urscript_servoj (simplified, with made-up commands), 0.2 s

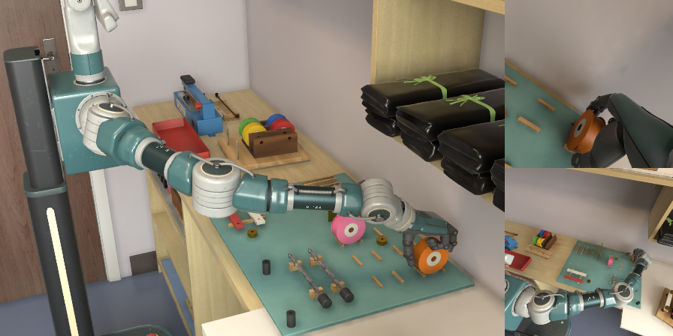R joints 73 62 -75 44 108 -39 -32, 668 -568 53, 21 0 -98, 98 1 21, 74, tips 15 4 124, 24 93 125, 6 93 125, -10 40 66, -21 40 59. Torso joints 586. Base. Camera -57 -1569 833, 28 86 -43, 94 -33 -4
servoj([1.2716, 1.0899, -1.3084, 0.7713, 1.8906, -0.6810, -0.5558])
rq_move(59)
set_thumb([0.015, 0.004, 0.124])
set_index([0.024, 0.093, 0.125])
set_middle([0.006, 0.093, 0.125])
set_ring([-0.010, 0.040, 0.066])
set_little([-0.021, 0.040, 0.059])
set_torso([0.586])
set_base([0.000, 0.000, 0.0000])

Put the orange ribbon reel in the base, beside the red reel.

servoj([1.2718, 1.0901, -1.3089, 0.7720, 1.8900, -0.6809, -0.5550])
rq_move(102)
set_thumb([0.015, 0.009, 0.125])
set_index([0.024, 0.087, 0.126])
set_middle([0.006, 0.087, 0.125])
set_little([-0.021, 0.040, 0.058])
set_base([0.000, 0.000, 0.0001])
